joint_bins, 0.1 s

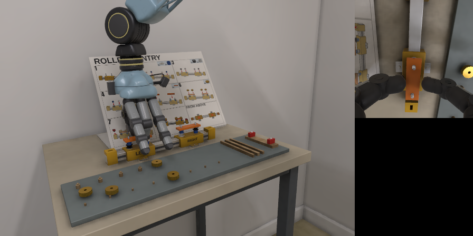R joints 36 66 23 63 -25 55 -141, 842 -355 55, 0 1 -100, -64 77 1, 22, tips 0 -24 158, 30 118 163, 0 22 160, -30 122 159. Torso joints 620. Camera 618 261 272, 18 -95 -26, -98 -17 -5

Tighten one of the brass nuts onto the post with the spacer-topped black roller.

129 124 128 133 128 128 129 38 128 128 128 128 128 128 128 128 128 128 128 128 128
